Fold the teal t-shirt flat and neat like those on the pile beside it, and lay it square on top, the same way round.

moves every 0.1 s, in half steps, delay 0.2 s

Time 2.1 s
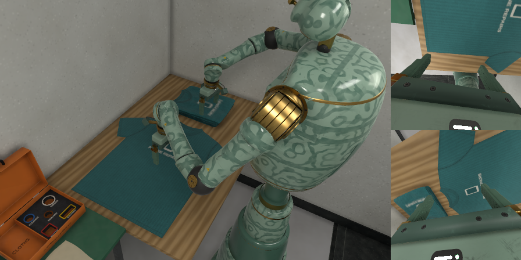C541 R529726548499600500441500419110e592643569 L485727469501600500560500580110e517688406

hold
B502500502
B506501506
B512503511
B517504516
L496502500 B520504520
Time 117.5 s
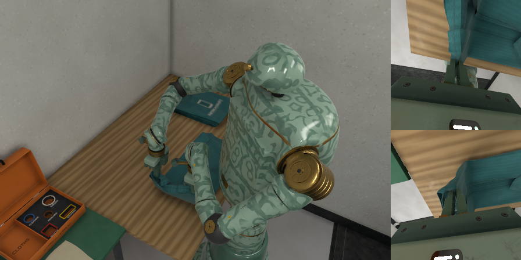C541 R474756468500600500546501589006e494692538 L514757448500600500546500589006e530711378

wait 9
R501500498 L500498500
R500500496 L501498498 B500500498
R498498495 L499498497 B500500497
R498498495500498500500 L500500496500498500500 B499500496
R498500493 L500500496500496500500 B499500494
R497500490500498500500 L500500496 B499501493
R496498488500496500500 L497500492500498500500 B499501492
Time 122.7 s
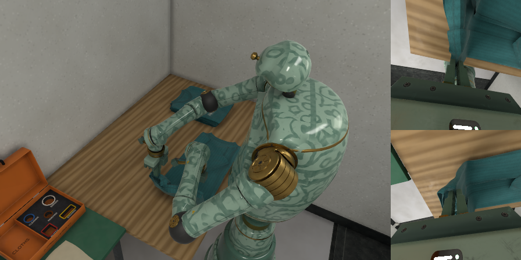C541 R474756468500600500546500589006e528694517 L514757448500600500546500589006e503708377

R490498473500492500500 L494500483500492500500 B498501479
R492498473500492500500 L496498484500492500500 B498501480
R490498474500492500500 L496500484498492500500 B498501481
R490498476500492500500 L496500485500492500500 B498501482
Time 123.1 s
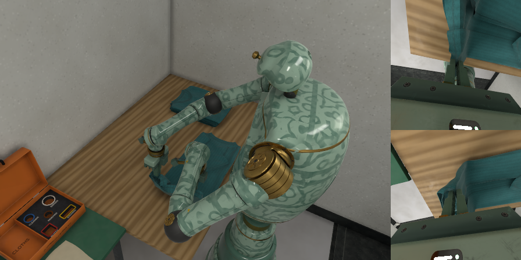C541 R474756469500600500547500588006e531693513 L514757448500600500546500589006e500708378

R492498477501494502500 L496500486500494500500 B498501483
R491498477501494502500 L496498487500494500500 B498501484
R492500480500494500500 L497498489500494500500 B498501485
R492500482500494500500 L496500489500494500500 B499500486
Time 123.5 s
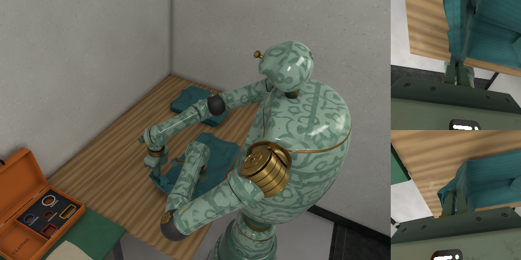C541 R475756469500600500547500589006e534692509 L514757448500600500546500589006e497707378

R494498483500494500500 L496500489 B499500487
R494498483 L497500491500496500500e504504488 B498501488
R495498485501496502500 L499498492500496500500 B499501489
R495498485501496502500 L499498490500496500500 B499500490
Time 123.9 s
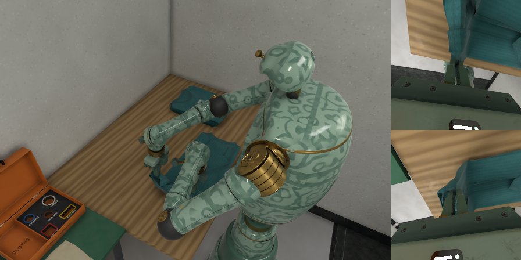C541 R474756469500600500546500589006e536691506 L514757449500600500547500588006e495707379

R494500489500496500500 L497500492500496500500 B499500491
R496500491 L499500496 B499501493
R499500492500498500500 L500500496500498500500 B499501494
R499498492 L500500494500498500500 B500500495
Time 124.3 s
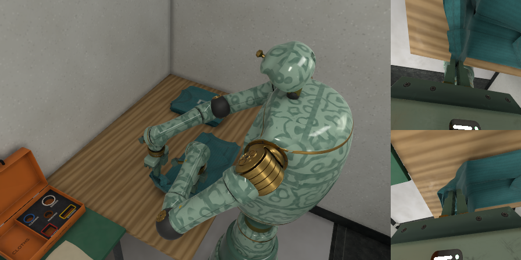C541 R474756469500600500546500589006e537690504 L514757449500600500546500589006e494707379

R498498494500498500500 L500498496 B500500496
hold
L500500500500498500500 B500500499
R501500497
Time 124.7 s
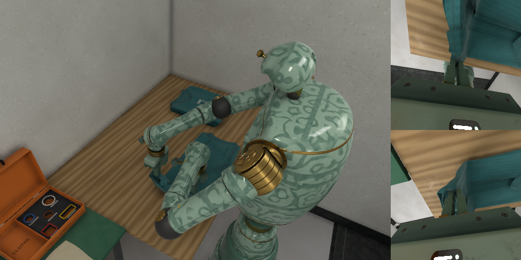C541 R474756469500600500546500589006e537690503 L514757449500600500547500588006e493707379

hold
hold
hold
hold
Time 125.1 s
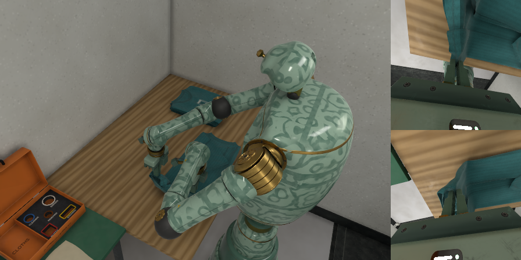C541 R474756469500600500546500589006e537690503 L514757449500600500546500589006e493707379

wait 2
B500498500
B500491500
B500482500
B500472500
B500464499
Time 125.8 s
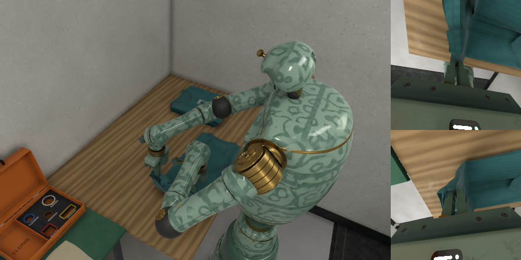C541 R476756472500600500546500589006e539690506 L515757451500600501546499589006e495707383

B500457499
B500451500
B500446500
B500444499
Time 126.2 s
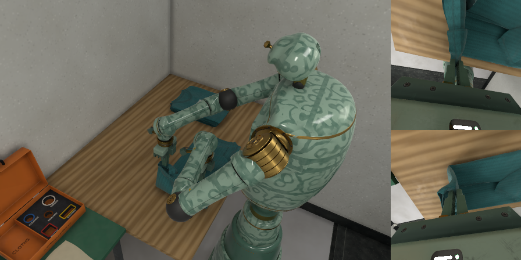C541 R485756488500600500547500588006e548690522 L524757468500600500546500589006e504707399

B500443499
B500445500
B500447500
B500452499
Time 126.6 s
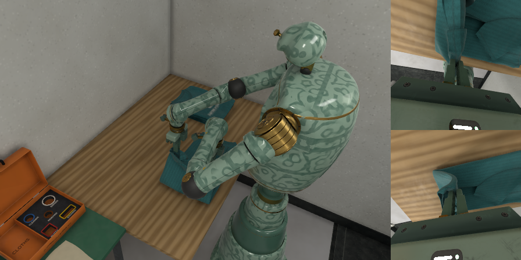C541 R496756511500600500547500588006e559690544 L536757490500600500546500589006e515707421

B500458499
B500466500
B500474500
B500484500
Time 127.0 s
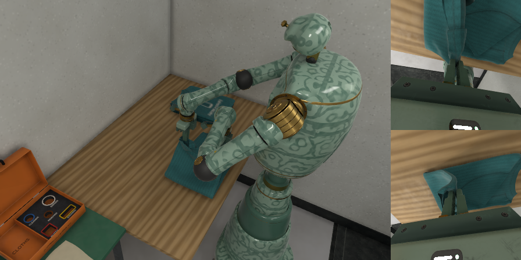C541 R505756527500600500547500588006e568690561 L545757507500600500546500589006e523707437

hold
hold
hold
hold
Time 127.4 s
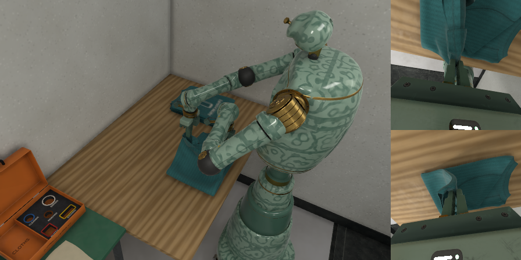C541 R507756531500600500547500588006e570690564 L546757510500600500546500589006e525707441

hold
hold
hold
hold
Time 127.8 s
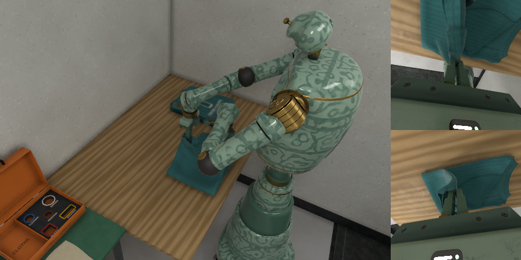C541 R507756531500600500547500588006e570690564 L546757510500600500546500589006e525707441

hold
hold
hold
R506498508 L506498510
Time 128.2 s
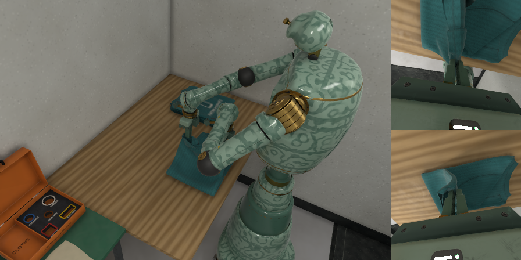C541 R507756531500600500547500588006e570690564 L546757510500600500546500589006e525707441

R512496519498498501500 L511496521498500501500
R517496530 L515496531496500502500
R518498534496500502500 L518496534
R521498535 L521498535498500501500
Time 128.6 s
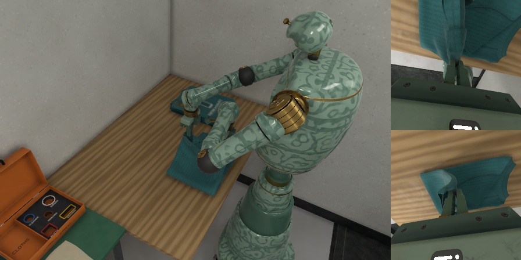C541 R509756534500600499546501589006e572692570 L548756514500600499546501589006e525707447

R521500537498500501500 L521500537498500501500
R524504542498500501500 L522504543497500503500
R523510545496500502500 L523510545
R523516545496500502500 L523516547498500501500e525514550
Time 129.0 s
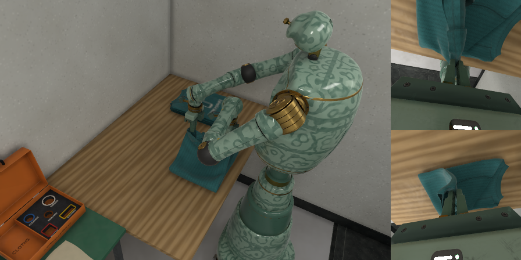C541 R513756542498600498546503589006e576694581 L553757522498600497546504589006e526708457

R524522542496500502500 L524522542496500502500e530516546
R522530538 L522530538
R520540537496500502500 L521538537499500503500
R519544535496500502500 L519542535499500503500
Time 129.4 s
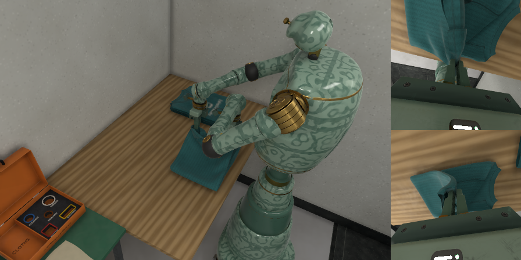C541 R518761552497600495546506589006e583698589 L557762532497600494546507588006e532711468

R519548535496500502500 L518546534496500502500
R517548532496500502500 L517546532
R516544528 L516544528499500503500
R515542526496500502500 L514544524499500503500
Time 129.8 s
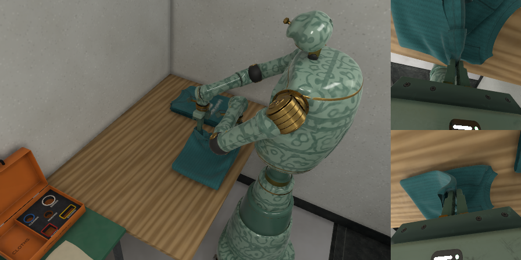C541 R522772559496600492546509588006e589702592 L561772539496600491546510588006e540714476

R512542525 L514544523499500503500
R513542521497500503500 L511542521
R512540519 L510538520498500501500
R509536518498500501500 L509534518498500501500
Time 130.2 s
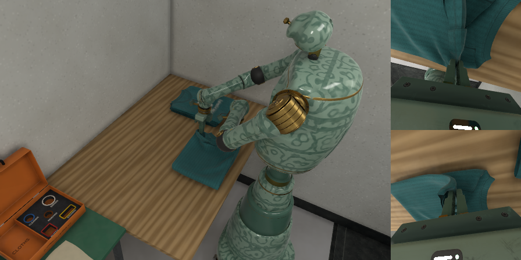C541 R525781565495599489546512588006e593706593 L564782545494599489546512588006e547715482

R506532515498500501500 L508532514
R507528512 L507530512501500502500
R506524510499500503500 L506524508
R504512505 L504512505500500500500
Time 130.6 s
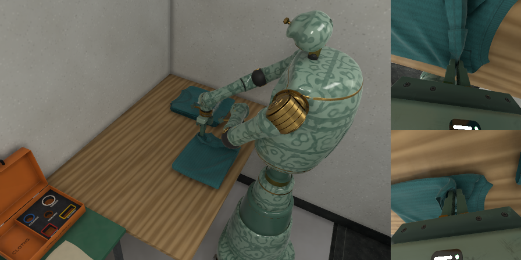C541 R526789568494599488546513588006e595708592 L566789548494599488546514588006e552715487

L501504502
hold
R500500500
hold
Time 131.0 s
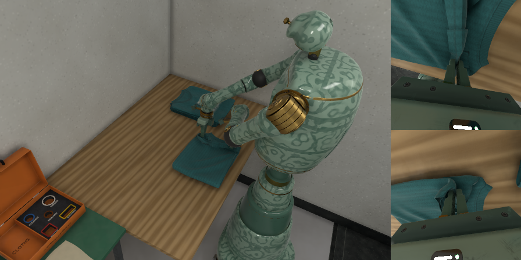C541 R527790569493599488546514588006e596708592 L566791549494599488546514588006e553715488

hold
hold
L502498499
R502498499 L503498501
L503500501
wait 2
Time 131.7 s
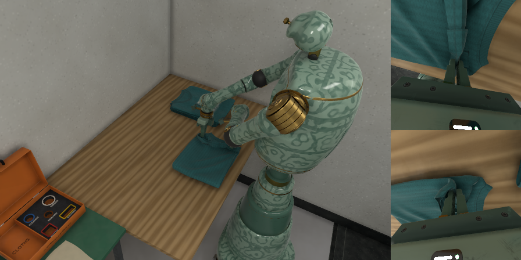C541 R527790569493599488546514588006e596708592 L566791549494599488546514588006e554715488

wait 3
R502502499493500503500 L502500499496500502500
R503506501486500508500 L503502501493500505500
R502506506482500509500 L503502503493500505500
R502504506482500509500 L501500502
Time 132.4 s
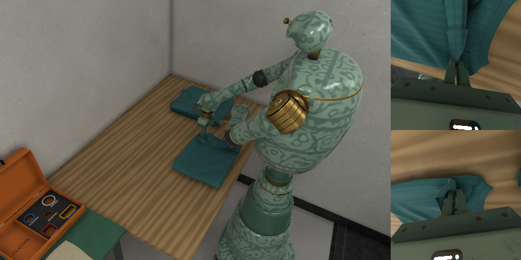C541 R527791569491598483545520587006e598709593 L567791549492599485545517588006e555715490

R502502504488500507500
hold
hold
hold
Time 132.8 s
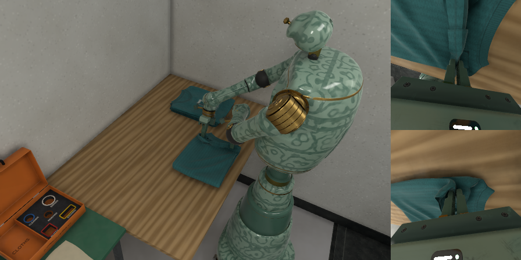C541 R527792570486596474544530585006e601710595 L567791549491598484545518587006e556715491

hold
hold
R500500500500500500508 L499498498500500500510
L502498499500500500508
L502500499
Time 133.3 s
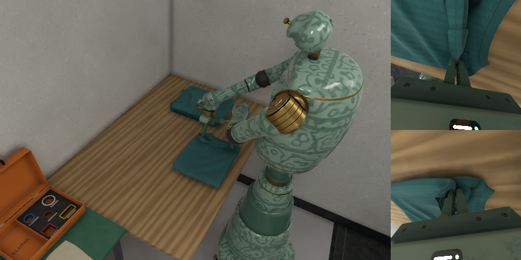C541 R527792570486596474544529585006e601710595 L567791549491598484545518587016e556715491

hold
R501498497500500500510 L500500500500500500510
hold
R500500500
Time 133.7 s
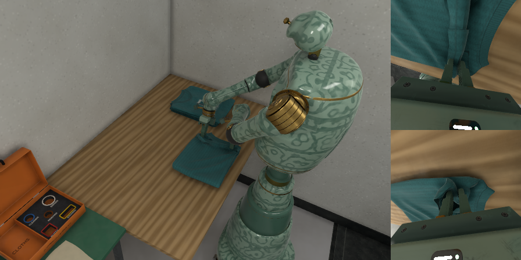C541 R527792570486596474544530585024e601710595 L567791549491598484545518587024e556715491

hold
hold
R504498505502500499500 L504498505502500499500
R507496512504500498500 L507496512506500498500e492494507
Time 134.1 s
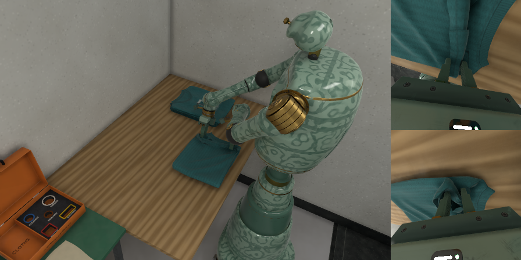C541 R527792570486596474544530585024e601710595 L567791549491598484545518587024e556715491

R510494520507500495500 L509494518507500495500
R512492523510500494500 L509490522510500494500
R514484523514500492500 L514484523514500492500
R513478521516500491503 L514478523516500491503
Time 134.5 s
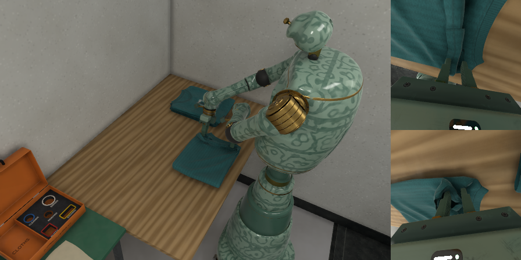C541 R529791574489597479545524586024e601709597 L569790553495599489546512588024e555714492

R510470520520500490503 L511468521518500491500
R508462514520500490506 L506462515520500492503
R504458505518500491500 L502458504520500490500
R499458498516500491500 L498458496516500491500
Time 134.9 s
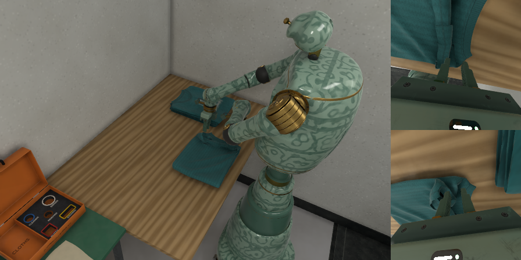C541 R532784578496600492546509588024e600706600 L571783557501600503546497589030e550714488

R498474494510500494500 L498474496509500496500
L499490498
hold
hold
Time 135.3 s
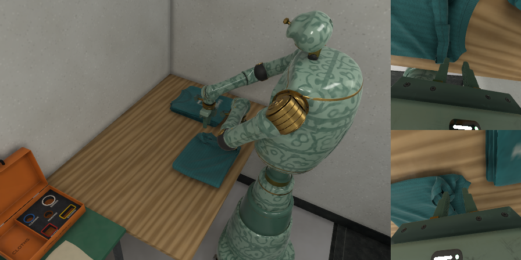C541 R531779577500600500546500589030e597704600 L571778557505599510546489588030e546715482

hold
hold
hold
Le491492504
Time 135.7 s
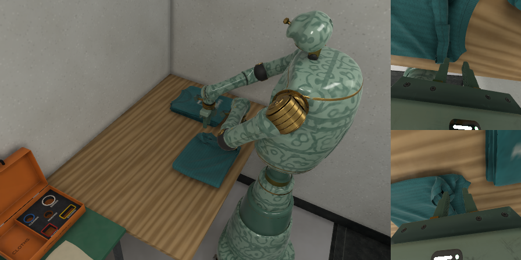C541 R531779577500600500546500589030e597704600 L571778557505599510546489588030e546715483

L503500501e480482510
Le475476512
R497498493 L498500494
R492498481 L492502486496500500500
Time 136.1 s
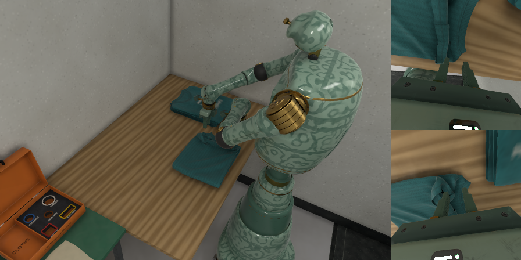C541 R531779577500600500546500589030e597704600 L571778557505599510546489588030e543712484

R488498470 L490506476494500500500
R483498464 L487506473494500502500
R481498458 L485508469494500502500
R479498454 L484510466494500502500
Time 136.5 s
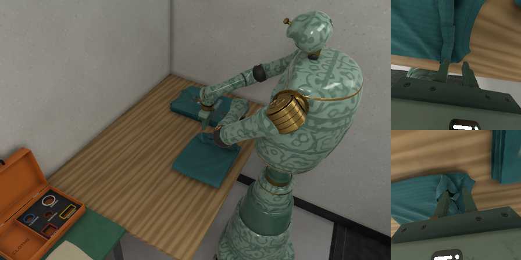C541 R529779572500600500546500589030e594704596 L569779553504600507546492589030e541712482

R478500453 L483512464494500502500
R480500450 L482514462494500502500
R480504450 L481516460494500502500
R480512450 L483518459494500502500
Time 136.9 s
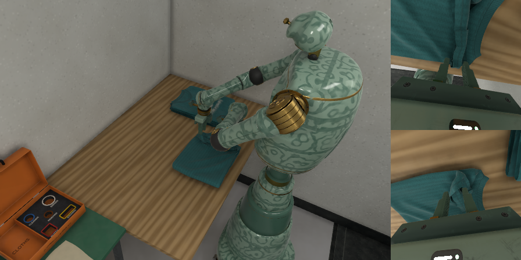C541 R524779562500600500546500589030e588704589 L565781545502600503546496589030e538712477

R483522453 L483522464495500504500
R488530460 L487522473
R491536473 L492524481
R494536485 L495528487
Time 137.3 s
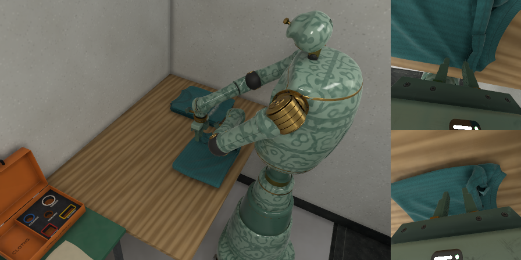C541 R520783552500600500546500589030e583705578 L561786538500600500546500589030e537713472

R496536491 L497528493
R500534494 L500526496
R502526504 L503520503
R506514515 L507514512
